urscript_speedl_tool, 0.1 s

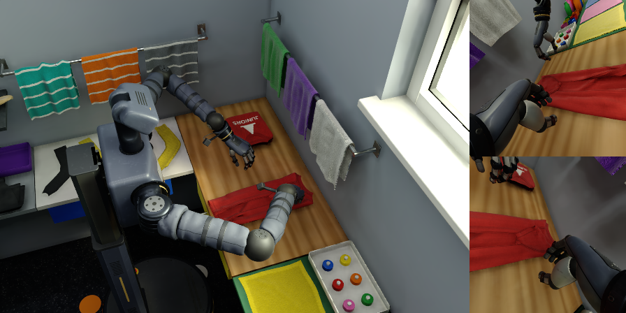R 199 1487 1148, 1 100 0, 38 -1 92, 29, tips 15 25 124, 21 69 125, 4 69 125, -12 69 122, -28 71 110. L 19 1469 1343, 13 99 -8, -85 16 51, 28, tips 15 -25 125, 21 -68 125, 4 -69 125, -12 -69 122, -27 -71 109. Base. Camera 2397, 0 73 69, 100 1 0

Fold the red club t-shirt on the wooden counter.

speedl(in_tool([-0.037, 0.090, 0.026, 0.00, 0.00, 0.00]), a=5) # right
rq_move(174) # right
set_thumb([0.000, 0.000, 0.000]) # right
set_index([0.000, 0.000, 0.000]) # right
set_middle([0.000, 0.000, 0.000]) # right
set_ring([0.000, 0.000, 0.000]) # right
set_little([0.000, 0.000, 0.000]) # right
speedl(in_tool([-0.115, -0.124, 0.064, -0.10, 0.02, -0.08]), a=5) # left
rq_move(175) # left
set_thumb([0.000, 0.000, 0.000]) # left
set_index([0.000, 0.000, 0.000]) # left
set_middle([0.000, 0.000, 0.000]) # left
set_ring([0.000, 0.000, 0.000]) # left
set_little([0.000, 0.000, 0.000]) # left
set_base([0.000, 0.000, 0.00])
